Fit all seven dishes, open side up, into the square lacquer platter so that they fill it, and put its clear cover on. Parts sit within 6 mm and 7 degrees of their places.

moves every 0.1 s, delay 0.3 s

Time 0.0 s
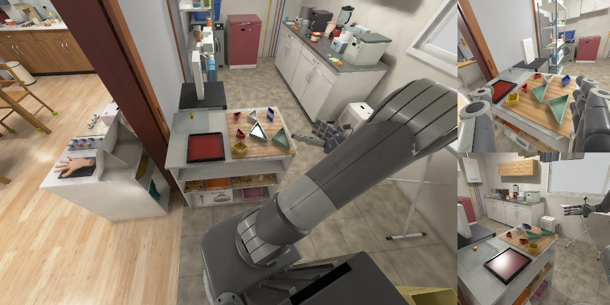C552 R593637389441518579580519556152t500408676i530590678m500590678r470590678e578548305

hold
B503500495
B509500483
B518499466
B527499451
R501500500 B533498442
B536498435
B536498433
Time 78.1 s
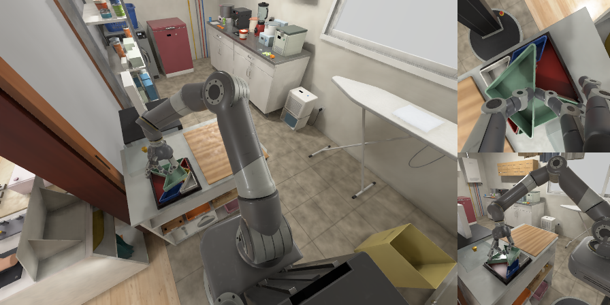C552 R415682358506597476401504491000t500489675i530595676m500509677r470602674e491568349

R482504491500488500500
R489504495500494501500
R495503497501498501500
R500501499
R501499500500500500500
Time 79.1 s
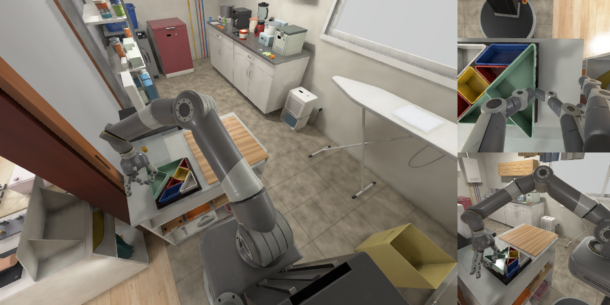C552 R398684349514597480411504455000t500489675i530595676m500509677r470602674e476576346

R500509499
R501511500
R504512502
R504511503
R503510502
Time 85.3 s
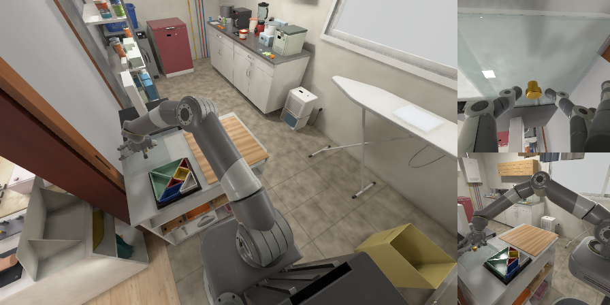C552 R371689405467588535413486453044t500465676i530624657m500532678r470621661e476582350

Rt500504500m500495500
Rt500505500m500494500
Rt500505500m500494500
Rt500505500m500494500
Rt500505500m500494500
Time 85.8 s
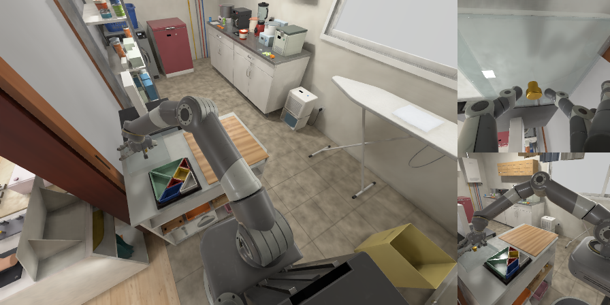C552 R371689405467588535413486453038t500467676i530624657m500529679r470621660e476582350

Rt500505500m500494500
Rt500505500m500499499
Rt500505498m500490496r500503497
Rt500515494i500494505m500475489r500500499
Rt500524490i500493506m500461481r500497503
R500498500t500526489i500492506m500458479r500494504
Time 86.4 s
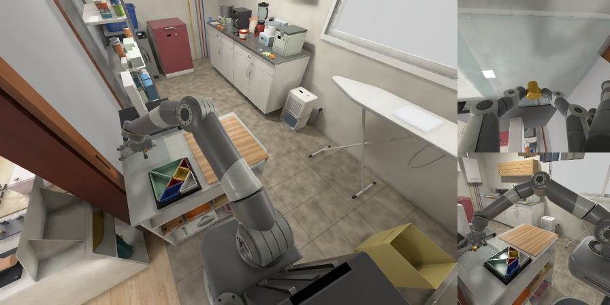C552 R371689405467588535413486453028t500473676i530624657m500525679r470621661e476582350

R500492500i500492506r500494504
R501483499i500492506r500493505
R503472497i500492505r500492505
R507464494i500492505r500492505
R518465484i500492505r500493504
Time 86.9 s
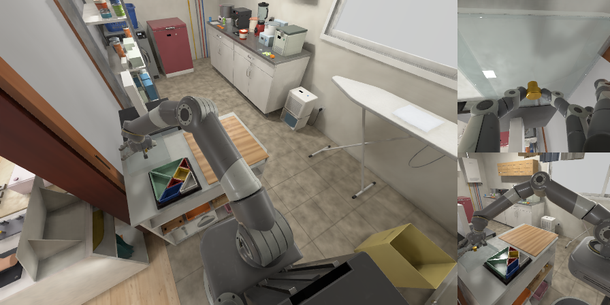C552 R372687405467588535413487453024t500474675i530614665m500522678r470612667e477580349

R528471474i500492505r500493504
R536482468t500526489i500492504m500460480
R539490466i500493503r500496502
R540496465e525468480
R541498465i500497502r500498501
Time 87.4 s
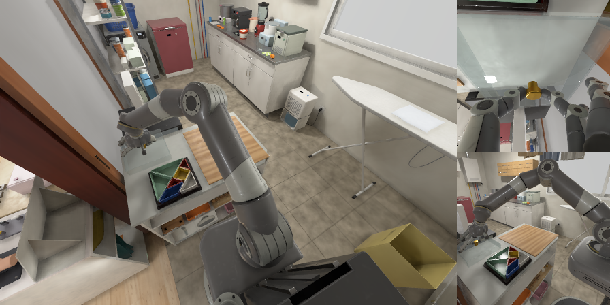C552 R381672396467587536413486452024t500474675i530602673m500522678r470602673e487562342

R541499464
R540499464i500498501r500498501
R540500464
R539501466
R534501470
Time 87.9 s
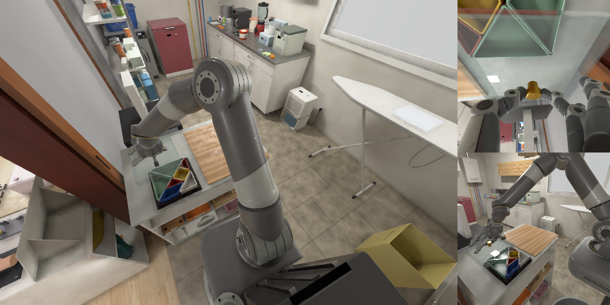C552 R403670377466587536413486452024t500474675i530596676m500522678r470598675e499545328

R527502475
R519505483
R511507489
R505505495
R502503499
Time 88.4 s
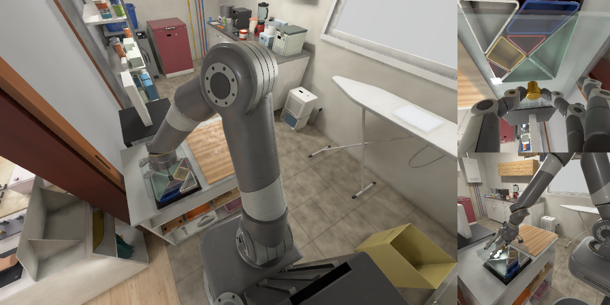C552 R421671362467587536413486452024t500474675i530594676m500522678r470597676e504536313

hold
hold
hold
R500505498500501499500e498504507
R500511498500501498500e494507511
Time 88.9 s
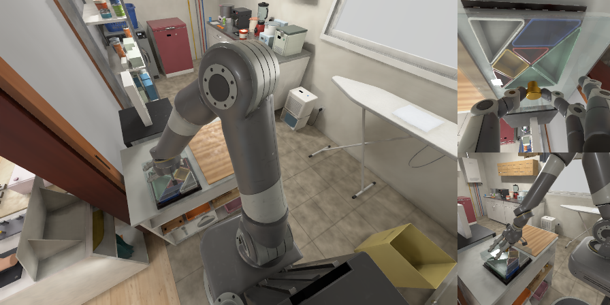C552 R423673360467588535413486452024t500474675i530594676m500522678r470597676e504536313

R500513499e492506510
R500511499e492505507
R501510499e493505506
R501511499e494506507
R501510500e495506507
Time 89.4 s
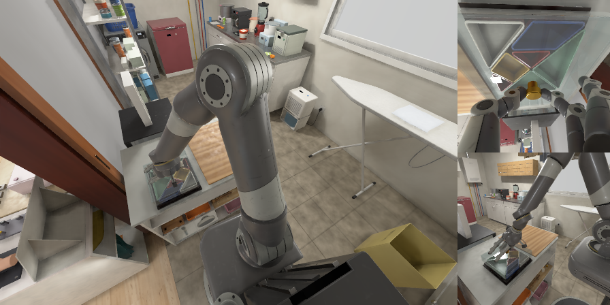C552 R423679360469588535412488453024t500474675i530594676m500522678r470597676e501539318

R501509500e495505506
R501507500
R501505499
R501504499
R501503500
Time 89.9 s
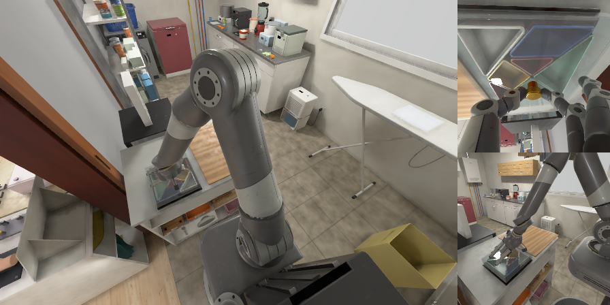C552 R423685360469588536412488453024t500474675i530594676m500522678r470597676e498542322

R500501500
hold
hold
R500502500t500514495m500479492
Rt500499500m500499500
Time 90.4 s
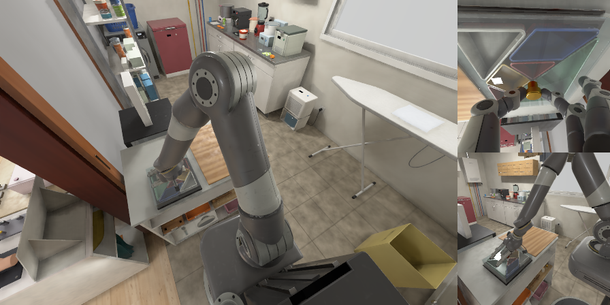C552 R423687360469588536412488453024t500474675i530594676m500522678r470597676e497543323

Rt500498500m500501500
Rt500497500m500502500
Rt500497500m500503500
Rt500492500i500509496m500509500r500508496
Rt500490500i500519490m500511500r500516490
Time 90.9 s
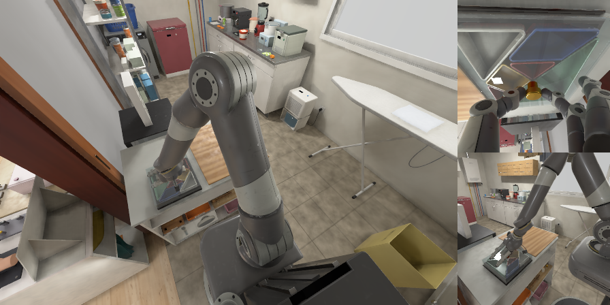C552 R423687360469588536412488453029t500472675i530594676m500524678r470597676e497543324

Rt500490500i500523486r500516490
Rt500491500i500518487m500504500r500515490
Rt500493501r500513490
R500496500i500507494r500509492
R500489500t500496501i500505496r500505496
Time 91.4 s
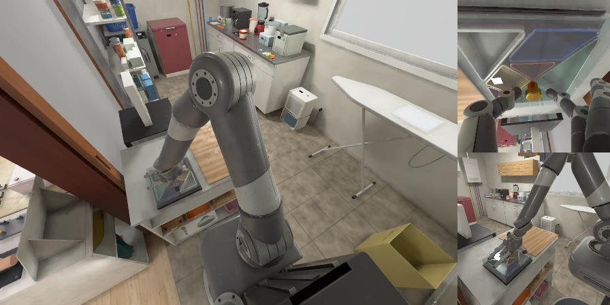C552 R423687360469588536412488453050t500462675i530617664m500535678r470615665e497543324

R501478500t500502500
R501468499t500504500
R502462498r500505496
R504459497t500503500
R506458496r500502498
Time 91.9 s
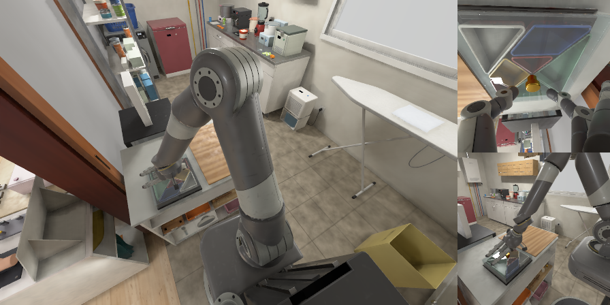C552 R423678359469588536412488453053t500459676i530625657m500535678r470622660e501538316

R509462493
R512469490
R512481489
R511491491
R507497495
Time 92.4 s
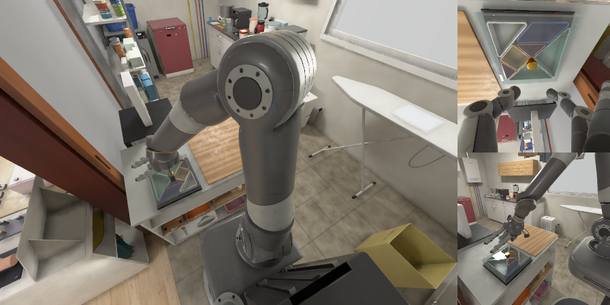C552 R427657356469588536412488453050t500462676i530625657m500535678r470625657e514530299

hold
R501500499
hold
hold
hold
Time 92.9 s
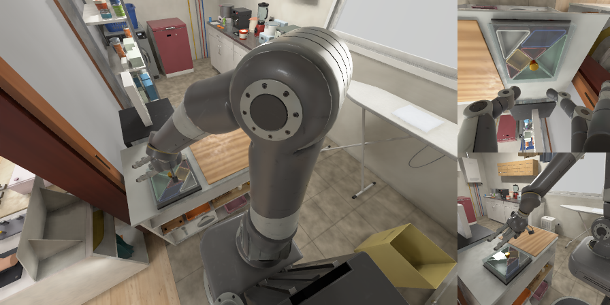C552 R430655353469588536412488453050t500462676i530625657m500535678r470625657e516528292

hold
hold
hold
hold
hold
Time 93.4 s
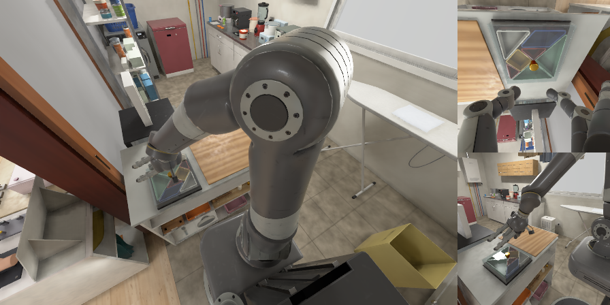C552 R430655353469588536412488453050t500462676i530625657m500535678r470625657e516528292

hold
hold
hold
hold
hold
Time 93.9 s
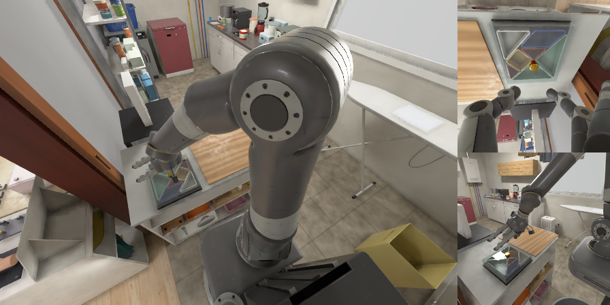C552 R430655353469588536412488453050t500462676i530625657m500535678r470625657e516528292

done
